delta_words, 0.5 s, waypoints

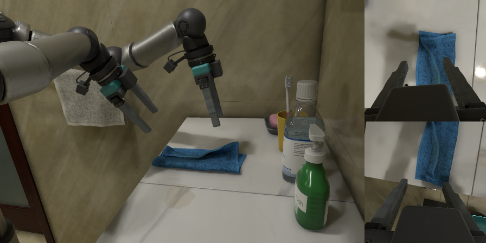R -102 219 618, 47 84 25, -19 37 -91, 62. L 68 232 625, 21 98 -5, -22 0 -98, 62. Camera 349, -3 36 93, 100 9 0

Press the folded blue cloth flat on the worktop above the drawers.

R left 24 up 15 near 21 tipnear 1 L left 28 up 15 near 2 tipaway 0
